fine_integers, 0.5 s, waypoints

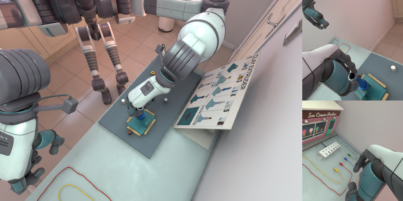R 834 -215 259, 0 0 -100, 73 -69 0, 18, tips 24 32 134, 26 85 135, 8 54 93. L 732 84 172, 2 0 -100, -19 98 -1, 15, tips 22 -41 153, 34 -80 154, 9 -74 154. Camera 958 1 689, -42 22 -88, 36 93 6
83400,-21454,25902,28856,12399,73,1760,2374,3158,13350,2563,8476,13502,840,5440,9303,73246,8359,17179,-3040,31106,-61,1508,2163,-4133,15274,3362,-8007,15427,890,-7354,15383

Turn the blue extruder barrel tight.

83400,-21521,25894,28867,12410,75,1775,2381,3134,13352,2484,8467,13498,841,5434,9306,73121,8124,16923,13094,28531,-30,23,2232,-5481,14873,3266,-7457,15233,871,-6764,15122
